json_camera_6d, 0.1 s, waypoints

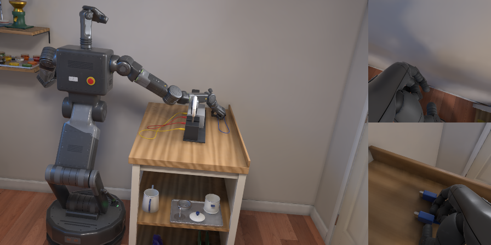R 233 -36 2472, -17 65 74, 99 13 11, 9, tips 17 30 107, 18 64 108, 6 43 74, -10 40 66, -22 39 59. L -651 -315 2519, 45 85 27, 61 -8 -79, 10, tips 17 -29 106, 17 -65 108, 6 -43 74, -10 -40 66, -22 -39 60. Base. Camera 812, 9 -93 -35
{"right": {"position": [0.233, -0.036, 2.472], "rotation": [0.026, -0.749, 0.662, 0.986, 0.130, 0.109], "gripper": 0.009, "thumb": [0.017, 0.030, 0.107], "index": [0.018, 0.064, 0.108], "middle": [0.006, 0.043, 0.074], "ring": [-0.010, 0.040, 0.066], "little": [-0.022, 0.039, 0.059]}, "left": {"position": [-0.651, -0.315, 2.519], "rotation": [0.648, -0.518, 0.558, 0.613, -0.080, -0.786], "gripper": 0.010, "thumb": [0.017, -0.029, 0.106], "index": [0.017, -0.065, 0.108], "middle": [0.006, -0.043, 0.074], "ring": [-0.010, -0.040, 0.066], "little": [-0.022, -0.039, 0.060]}, "base": [0.000, 0.000, 0.000]}

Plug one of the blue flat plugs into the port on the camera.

{"right": {"position": [0.234, -0.035, 2.473], "rotation": [0.022, -0.750, 0.661, 0.985, 0.131, 0.116], "gripper": 0.009, "thumb": [0.018, 0.030, 0.107], "index": [0.018, 0.064, 0.108], "middle": [0.006, 0.043, 0.074], "ring": [-0.010, 0.041, 0.067], "little": [-0.021, 0.039, 0.060]}, "left": {"position": [-0.651, -0.315, 2.518], "rotation": [0.642, -0.523, 0.561, 0.618, -0.079, -0.782], "gripper": 0.010, "thumb": [0.017, -0.029, 0.106], "index": [0.017, -0.065, 0.108], "middle": [0.006, -0.043, 0.074], "ring": [-0.010, -0.041, 0.065], "little": [-0.021, -0.039, 0.060]}, "base": [0.000, 0.000, 0.000]}
